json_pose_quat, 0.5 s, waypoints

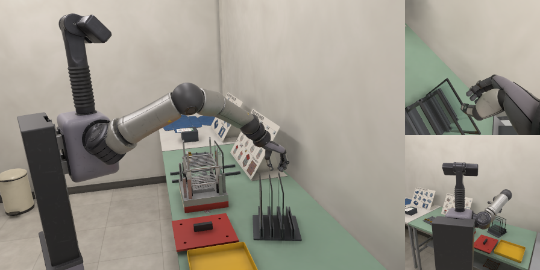R 619 -289 1020, 0 1 -100, 90 -44 0, 16, tips 12 25 104, 18 54 105, 3 54 105, -10 54 102. Base. Camera -156 -1134 1503, 47 83 -29, 86 -51 -6
{"arm": {"position": [0.619, -0.289, 1.020], "rotation": [0.001, -0.847, -0.531, -0.003], "gripper": 0.016, "thumb": [0.012, 0.025, 0.104], "index": [0.018, 0.054, 0.105], "middle": [0.003, 0.054, 0.105], "ring": [-0.010, 0.054, 0.102]}, "base": [0.000, 0.000, 0.000]}

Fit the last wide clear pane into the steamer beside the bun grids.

{"arm": {"position": [0.622, -0.315, 0.991], "rotation": [0.000, -0.854, -0.520, 0.001], "thumb": [0.013, 0.025, 0.104], "index": [0.017, 0.054, 0.105]}}
